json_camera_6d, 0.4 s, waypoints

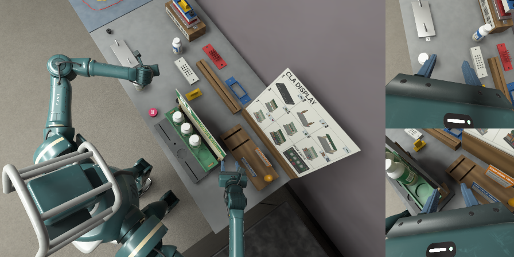R 165 159 996, 3 -51 86, 100 3 -1, 52. L -216 -294 1098, -9 -39 92, 99 -17 2, 62. Base. Camera 2005, -1 -28 -96
{"right": {"position": [0.165, 0.159, 0.996], "rotation": [0.024, -0.859, -0.512, 0.999, 0.035, -0.010], "gripper": 0.052}, "left": {"position": [-0.216, -0.294, 1.098], "rotation": [-0.144, -0.907, -0.397, 0.986, -0.167, 0.024], "gripper": 0.062}, "base": [0.000, 0.000, 0.000]}

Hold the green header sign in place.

{"right": {"position": [0.165, 0.160, 0.995], "rotation": [0.025, -0.858, -0.512, 0.999, 0.035, -0.010], "gripper": 0.052}, "left": {"position": [-0.217, -0.294, 1.098], "rotation": [-0.144, -0.906, -0.397, 0.986, -0.167, 0.024], "gripper": 0.062}, "base": [-0.002, -0.013, 0.028]}
